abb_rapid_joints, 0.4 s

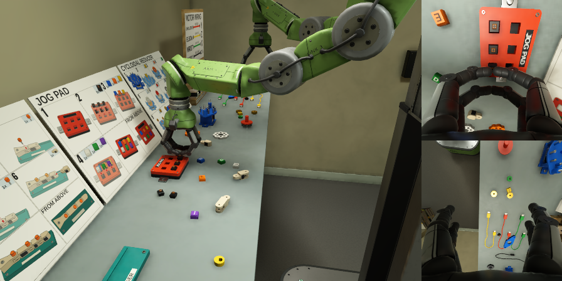R joints 47 -12 83 42 119 150 65, 376 -513 206, 0 0 -100, 99 12 0, 126, tips 18 -74 147, 18 74 147, -18 74 147, -18 -74 147. L joints -20 25 22 44 36 -111 -123, 573 14 31, 0 0 -100, 100 1 0, 0, tips 19 9 131, 18 -7 131, -18 -6 130, -18 6 130. Torso joints 789. Base. Camera 313 840 445, 18 -90 -40, -98 -20 -1
T_ROB_R: MoveAbsJ [47.0,-11.9,82.9,42.3,118.5,149.6,64.7], vmax, fine, tool0;
T_ROB_R: g_MoveTo 126.1;
T_ROB_R: Set_thumb [18.4,-73.8,146.7];
T_ROB_R: Set_index [18.4,73.7,146.7];
T_ROB_R: Set_middle [-18.4,73.7,146.7];
T_ROB_R: Set_ring [-18.4,-73.7,146.7];
T_ROB_L: MoveAbsJ [-20.5,24.8,22.3,43.8,35.8,-110.7,-123.0], vmax, fine, tool0;
T_ROB_L: g_MoveTo 0.2;
T_ROB_L: Set_thumb [18.9,9.0,131.3];
T_ROB_L: Set_index [18.4,-7.2,130.7];
T_ROB_L: Set_middle [-18.4,-5.9,129.6];
T_ROB_L: Set_ring [-18.4,5.7,129.7];
Set_torso [789.5];
Set_base [0.0,0.0,0.0];

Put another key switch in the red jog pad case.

T_ROB_R: Set_index [18.4,73.6,146.7];
T_ROB_R: Set_middle [-18.4,73.6,146.7];
T_ROB_L: MoveAbsJ [-20.5,25.0,21.8,43.6,35.4,-110.0,-123.3], vmax, fine, tool0;
T_ROB_L: g_MoveTo 0.0;
T_ROB_L: Set_thumb [18.9,0.8,126.0];
T_ROB_L: Set_index [18.4,6.5,121.8];
T_ROB_L: Set_middle [-18.4,4.7,122.5];
T_ROB_L: Set_ring [-18.4,-6.1,122.6];
Set_base [0.0,0.1,0.0];
